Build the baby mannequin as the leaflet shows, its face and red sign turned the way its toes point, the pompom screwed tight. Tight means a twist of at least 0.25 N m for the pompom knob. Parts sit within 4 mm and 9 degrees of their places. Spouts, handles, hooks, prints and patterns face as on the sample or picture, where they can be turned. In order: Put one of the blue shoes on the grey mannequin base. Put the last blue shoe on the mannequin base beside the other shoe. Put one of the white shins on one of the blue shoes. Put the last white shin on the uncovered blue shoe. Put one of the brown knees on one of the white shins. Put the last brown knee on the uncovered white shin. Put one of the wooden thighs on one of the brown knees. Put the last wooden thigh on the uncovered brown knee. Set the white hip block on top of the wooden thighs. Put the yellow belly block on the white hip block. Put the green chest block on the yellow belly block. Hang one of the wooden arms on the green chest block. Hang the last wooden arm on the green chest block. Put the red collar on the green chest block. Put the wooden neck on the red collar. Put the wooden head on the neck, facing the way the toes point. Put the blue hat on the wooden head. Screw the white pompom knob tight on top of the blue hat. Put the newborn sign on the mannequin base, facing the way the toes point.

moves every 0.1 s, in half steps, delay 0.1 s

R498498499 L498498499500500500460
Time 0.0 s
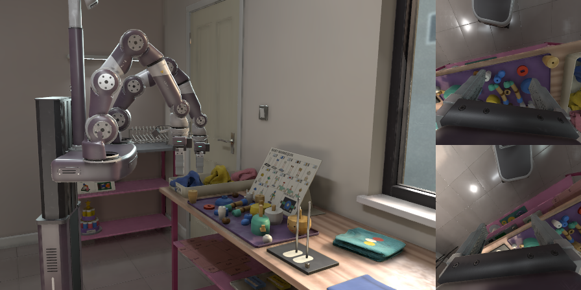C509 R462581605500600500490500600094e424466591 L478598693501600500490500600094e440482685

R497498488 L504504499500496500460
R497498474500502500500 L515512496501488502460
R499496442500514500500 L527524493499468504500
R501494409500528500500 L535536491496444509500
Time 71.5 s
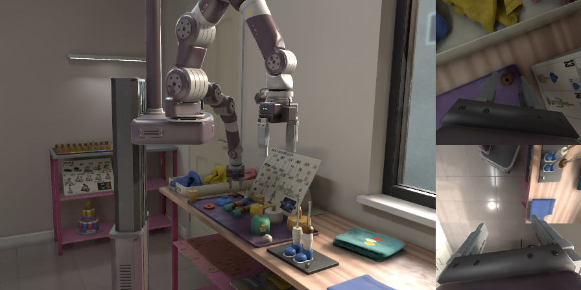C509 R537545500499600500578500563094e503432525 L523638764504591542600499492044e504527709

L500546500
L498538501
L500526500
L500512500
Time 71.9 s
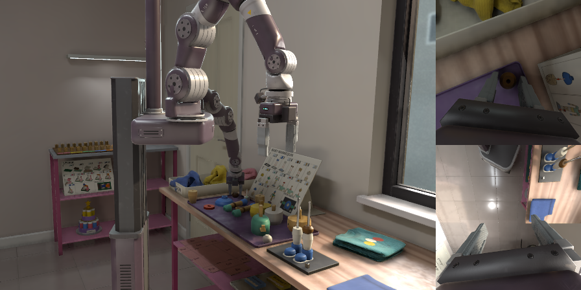C509 R537545500499600500578500563094e503432525 L523647764504591541600500492044e502539704

hold
hold
L498498499500500500460
L498498499500500500460
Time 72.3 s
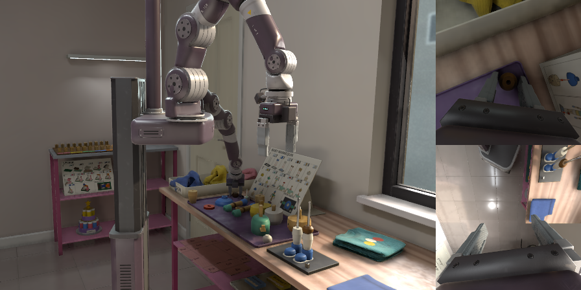C509 R537545500499600500578500563094e503432525 L523648764504591542600499492042e501540703

L498498499500500500490
L499498498500500500490
L499498498500500500490
hold
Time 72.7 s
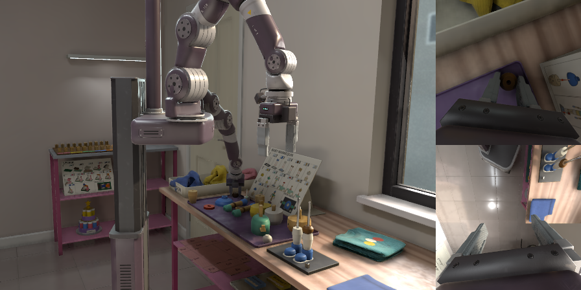C509 R537545500499600500578500563094e503432525 L523648764503591542600500492036e501540703

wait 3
L498482501
L498464499
L498452486
L499452471
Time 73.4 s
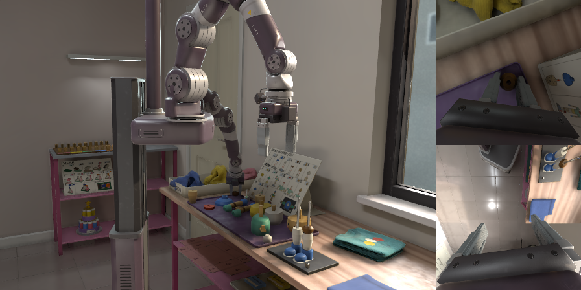C509 R537545500499600500578500563094e503432525 L523644764504591542600500492036e504531707

L500450444500490500500
L499448411501478502500
L500450384501464502500
L501454371498452501500
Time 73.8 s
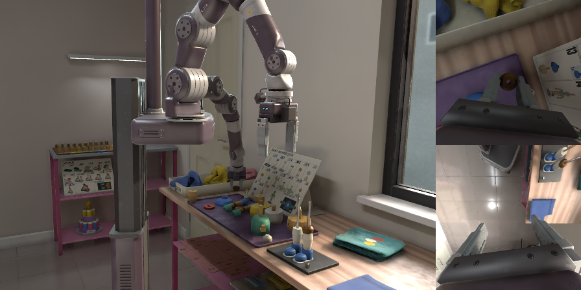C509 R536545501499600500578500563094e503432525 L524634751500591542600499502036e511516703

L504456367498444501500
L506456366499436502500
L507458368499432502500
L507460370499430502500
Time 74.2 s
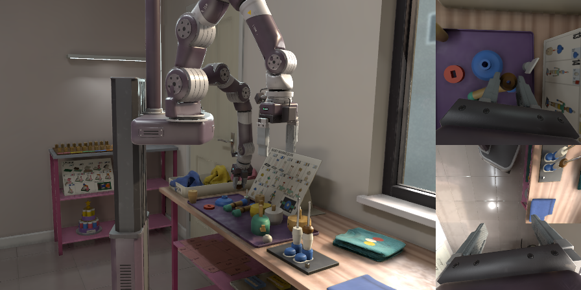C509 R537545500499600500578500563094e503432525 L526625724483591539591499542036e526504689

L510460373498428501500
L511460371498424501500
L514462374498422501500
L518462373496420501500
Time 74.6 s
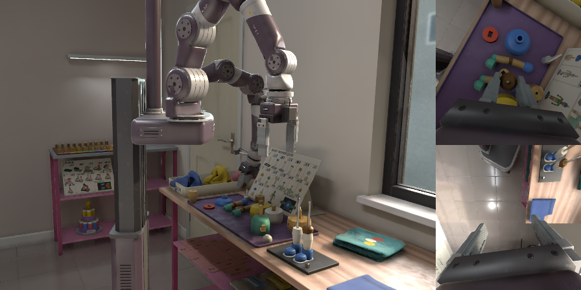C509 R537545500499600500578500563094e503432525 L529617699467591526558498581036e537496675

L520462373496420501500
L523462376496420499500
L527462375496420499500
L531462374496418499500
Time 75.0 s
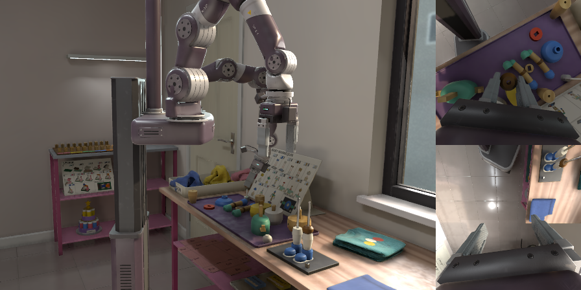C509 R537545500499600500578500563094e503432525 L534610673459591504506498600036e542489664

L533464373496418501500
L535464375496418499500
L540464376498420499500
L543464375498422499500
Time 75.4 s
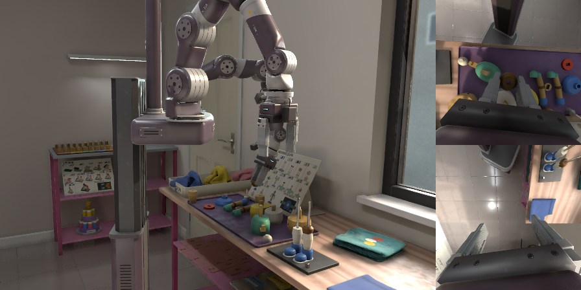C509 R537545500499600500578500563094e503432525 L541602648464592481452499588036e543482653

L545466374496424499500
L548466376496426499500
L552468377498430499500
L558468373497432497500
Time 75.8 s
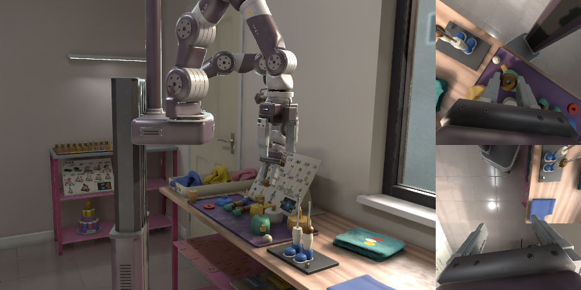C509 R537545500499600500578500563094e503432525 L551596622479592466414499551036e542476640

L558472373497436497500
L559476373498442499500
L559482379498452499500
L554490393495464497500
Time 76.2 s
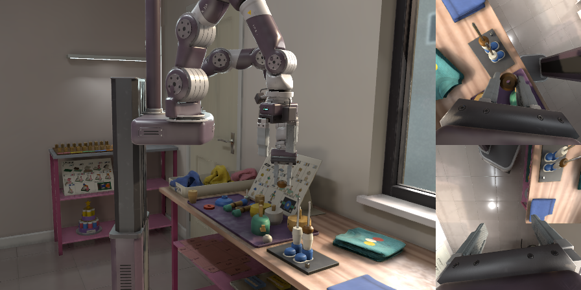C509 R537545500499600500578500563094e503432525 L562591596495592460401499511036e539474624

L543500418497478497500
L530508449
L516508473498496499500
L506504490
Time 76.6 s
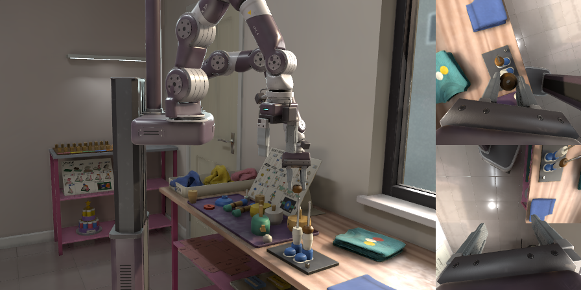C509 R537545500499600500578500563094e503432526 L570592582501591459400500498036e539478616

hold
hold
L498498501
hold
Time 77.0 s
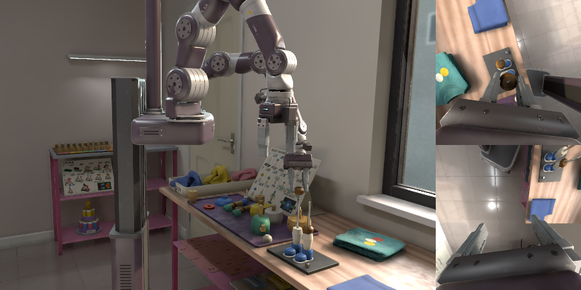C509 R537545500499600500578500563094e503432525 L571592581501591459400500497036e539478616

hold
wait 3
L497498503
L497498505
hold
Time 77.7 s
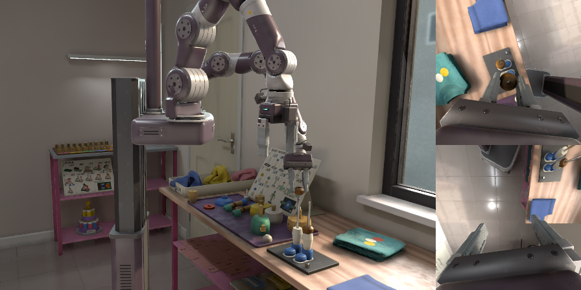C509 R537545500499600500578500563094e503432525 L571592581502591459400501497036e539478616

hold
hold
L497508503
L497518503
L497524503
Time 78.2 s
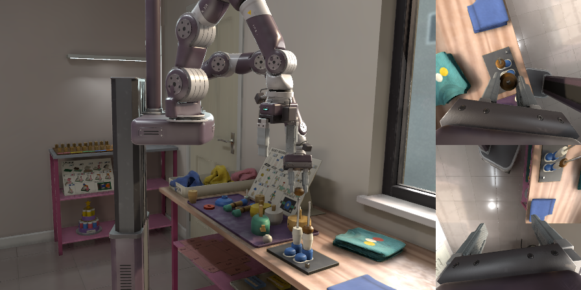C509 R537545500499600500578500563094e503432525 L571594581501591459400500497036e539480616

L499528502
L499544502
L497562503
L497578503
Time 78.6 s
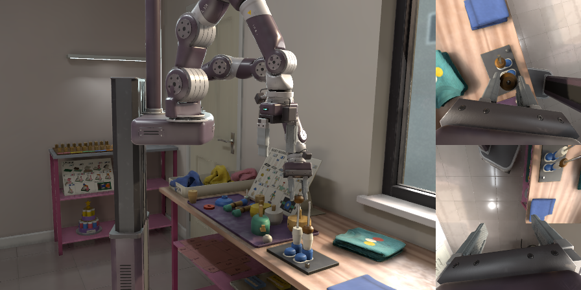C509 R537545500499600500578500563094e503432525 L571603581501591458400500498036e541489616

L497588503
L497580503
L497560503
L497542503
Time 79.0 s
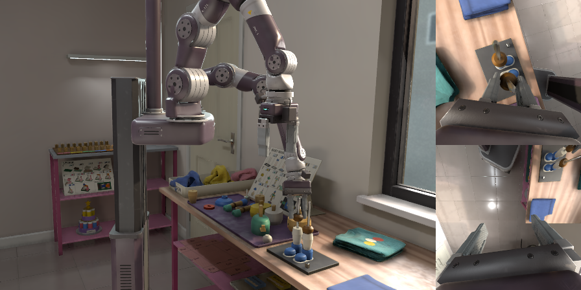C509 R537545500499600500578500563094e503432526 L571619581501591458400500498036e541504616

L497528503
L497514503502500499500
hold
hold
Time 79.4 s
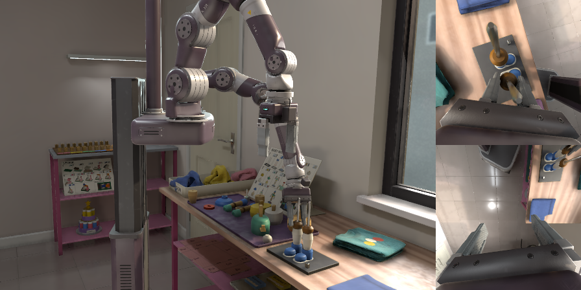C509 R537545500499600500578500563094e503432525 L571623581502591459400501497035e541508615

L497500503500500500511
hold
hold
hold
hold
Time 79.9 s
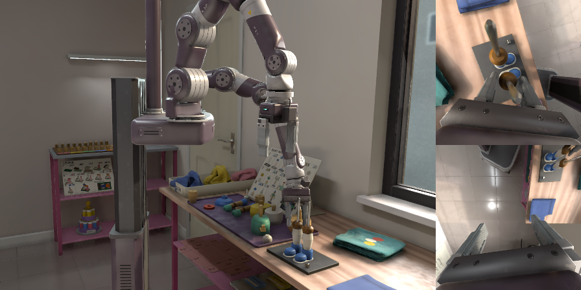C509 R537545500499600500578500563094e503432525 L571623581502591459400501497046e541508615

hold
L498480501
L499456502
L499420502
L497394503
